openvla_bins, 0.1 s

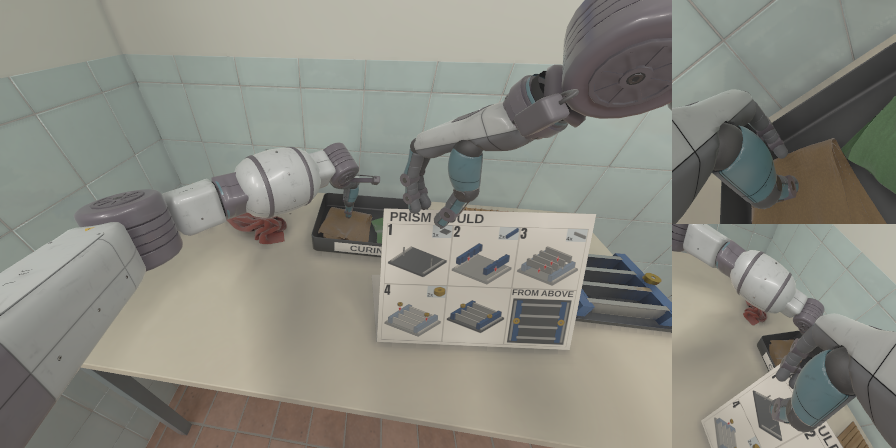R 147 -24 412, 0 77 64, -55 -54 64, 25, tips 21 35 153, 29 81 155, 6 81 155. L 46 -53 898, 0 77 64, -16 64 -76, 14, tips 21 -34 153, 23 -83 154, 9 -54 93. Base. Head 6 40. Camera 589, 0 -77 -64

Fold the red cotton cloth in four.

128 128 128 128 128 128 54 128 128 128 128 128 128 128 128 128 128 128 128 128 128 128 30 128 128 128 128 128 128 128 128 128 128 128 128 128 128
